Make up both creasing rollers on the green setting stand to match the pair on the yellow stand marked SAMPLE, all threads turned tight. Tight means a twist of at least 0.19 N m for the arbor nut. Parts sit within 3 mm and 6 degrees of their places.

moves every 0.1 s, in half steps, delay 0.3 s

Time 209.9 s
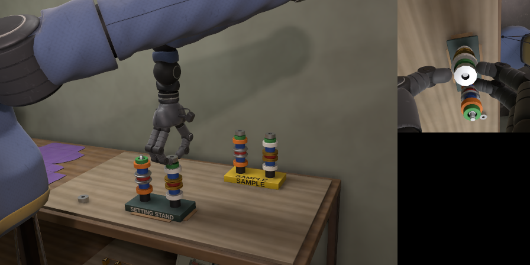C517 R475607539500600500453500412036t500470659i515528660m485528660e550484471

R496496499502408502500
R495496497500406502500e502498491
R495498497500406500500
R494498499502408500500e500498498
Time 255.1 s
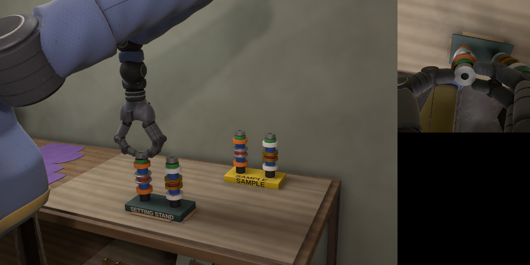C517 R450607550500600500587500451026t500475658i515524660m485523660e531470502

R498498500500594500500
R498498500500594500500
R498498500500594500500e509514492
R498498498500594498500
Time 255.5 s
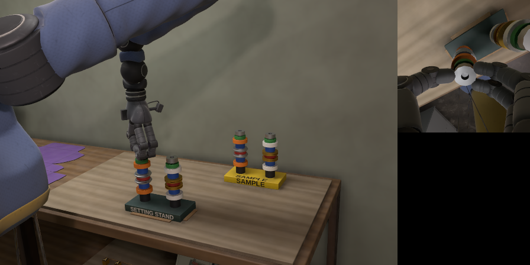C517 R450607551500600499534499406026t500476658i515524660m485523660e532471501

R498498498500594498500
R498498498500594498500e511512492
R498498498500594500500
R498498498500594498500e511510492
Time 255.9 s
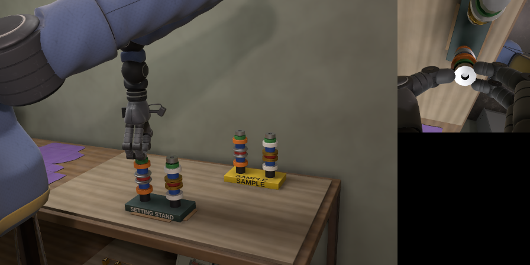C517 R451607551500600499464499407026t500476658i515524660m485523660e534474500

R498496498500596498500
R498498498500594498500e507512495
R498498498502594498500
R498498498500594498500e507508495
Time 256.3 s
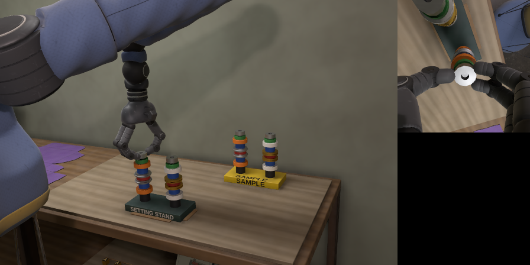C517 R451607550499600499412499453026t500476658i515524660m485523660e535476500

R498498498500596498500
R498498498500596498500m500490495e507508495
R497498496500594498500
R497498496500594498500e505510497
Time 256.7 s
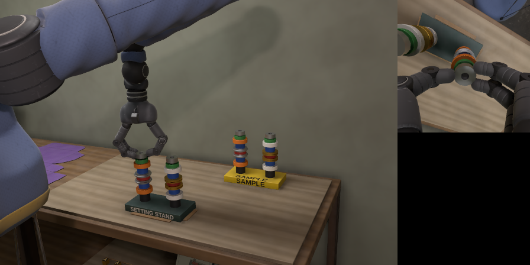C517 R451607550499600500403499523026t500476658i515524660m485523660e536477499

R498498498500594498500
R498498498500596498500e505506497
R498498500500594498500
R502498502498580498500t500512495i500490496m500485494
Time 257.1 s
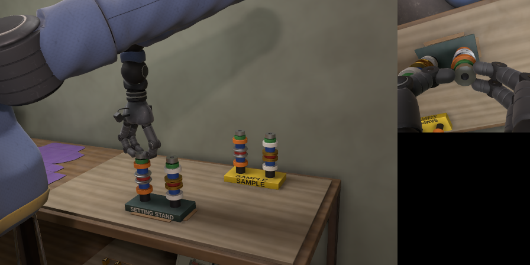C517 R451607550500600501441499580026t500475658i515523660m485524660e536479499

R506496501498564500500e506506491
R510496500500536500500t500513494i500493496m500485495
hold
R512496498500504500500
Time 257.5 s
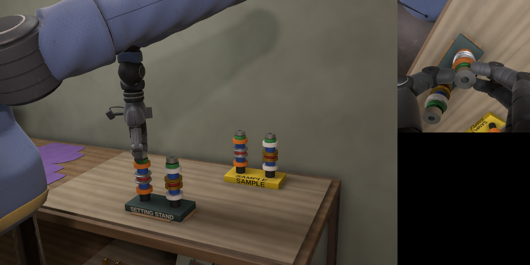C517 R449607550500600500499500600023t500476658i515517659m485526660e536480501

hold
R512496498t500509495i500497497m500489496
Rt500503499i500499499m500496499
Rt500499500i500501500m500501500
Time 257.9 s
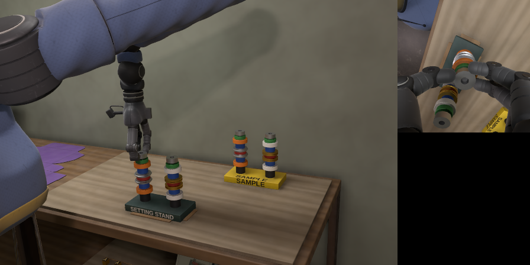C517 R449607550500600500508500600023t500476658i515516659m485527661e536480501

R512496498498504500500t500498500i500502500m500501500
Rt500497500i500504500m500502500
Rt500496500i500506500m500503500
Rt500495500i500514500m500504499
Rt500497500i500516501
Ri500517501m500501499
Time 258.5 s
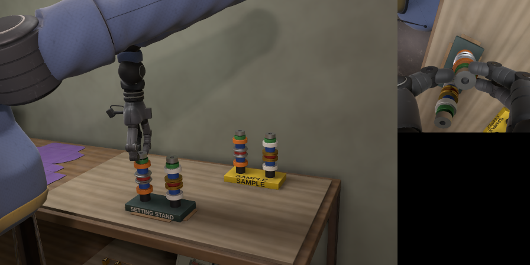C517 R449607550500600499509501600028t500473658i515517659m485530661e536480501

Ri500506501m500498500
R492492500t500496500i500503500m500501500
R492470500t500492506i500509511m500509511
R494444501t500486515i500514518m500516518
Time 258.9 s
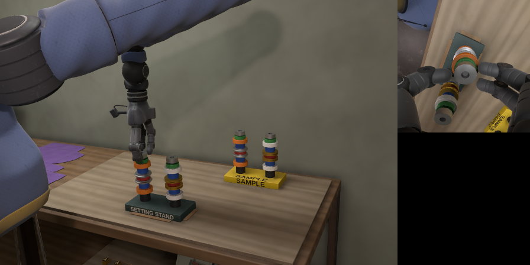C517 R451607549500600500510501599040t500470658i515533660m485532660e537480499

R501418506t500485517e502454467
R507402513i500505507m500506507e499442462
R511400526t500494505i500501502e495446466
R515414536e495460474
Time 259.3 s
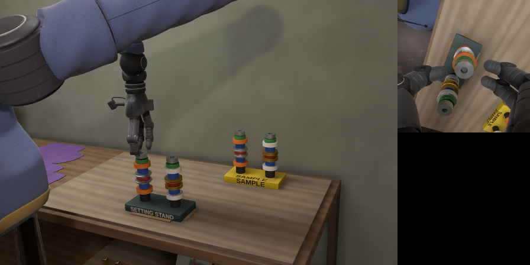C517 R451597550500600500510500600069t500455672i515547676m485547676e536473496

R515450536t500500499
R509484527
R504500511
R500500502
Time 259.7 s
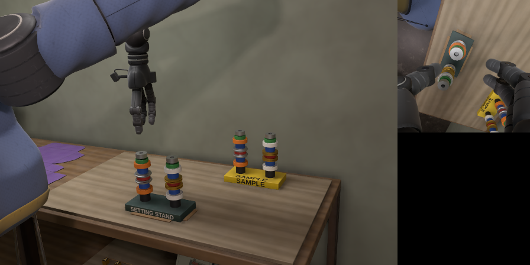C517 R454579557500600500510500600076t500450677i515548678m485548678e535464491

hold
hold
hold
hold
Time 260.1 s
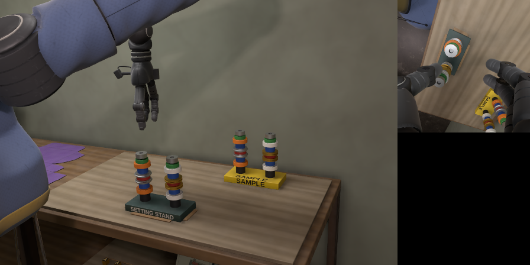C517 R455580559500600499510501599075t500451677i515548678m485548678e534464491

R496498501
hold
R496498499
hold
hold
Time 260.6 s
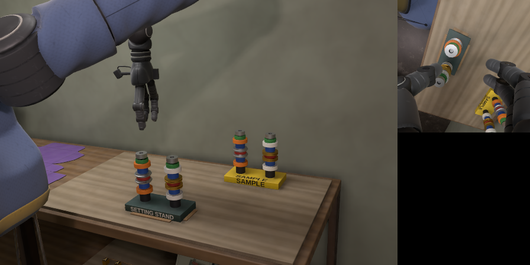C517 R455580559500600499510501599075t500451677i515548678m485548678e534464492

hold
hold
hold
hold
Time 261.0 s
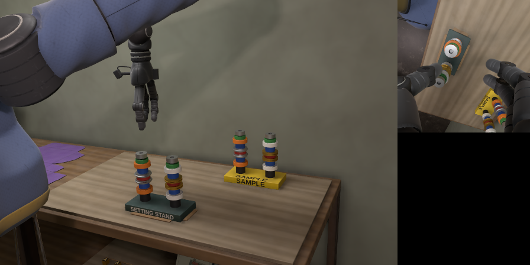C517 R455580559500600499510501599075t500451677i515548678m485548678e534464492

hold
hold
hold
hold
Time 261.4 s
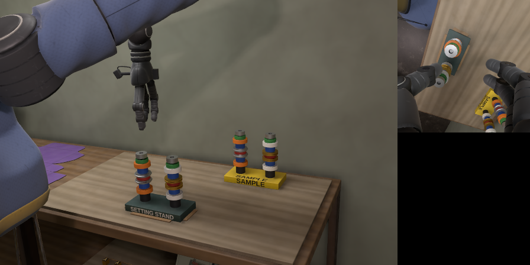C517 R455580559500600499510501599075t500451677i515548678m485548678e534464492

done
